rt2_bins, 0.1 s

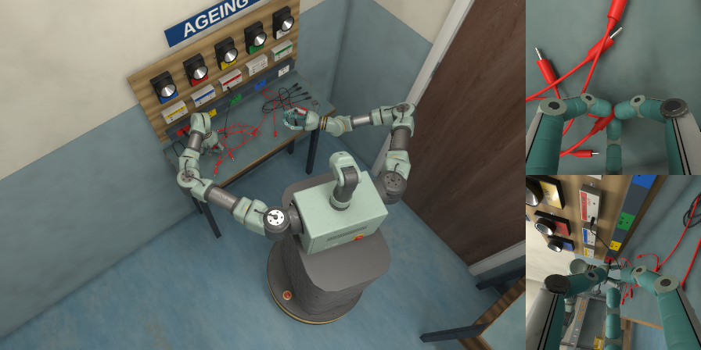R 566 -8 936, 53 85 0, -20 13 -97, 22, tips 0 -19 146, 16 9 146, -17 10 147. L 575 353 821, 1 -7 -100, -40 91 -6, 8, tips 0 10 130, 11 -5 132, -12 -6 132. Base. Camera -354 350 2298, 44 -11 -89, -31 -95 -3

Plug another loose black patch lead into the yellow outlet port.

0 128 128 128 128 128 128 216 128 128 128 128 128 128 128 128 128 122 132 127 131 129 145 255 128 128 128 128 128 128 128 128 128 128 128 128
